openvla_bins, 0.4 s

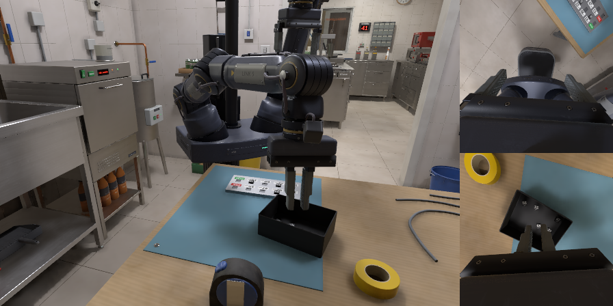R 124 90 508, 0 97 23, -100 0 -2, 16. L 190 -278 795, 0 93 37, -92 14 -37, 110. Camera 334, 0 -93 -36

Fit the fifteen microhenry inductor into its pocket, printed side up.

129 152 119 106 178 151 36 128 128 128 128 128 128 255
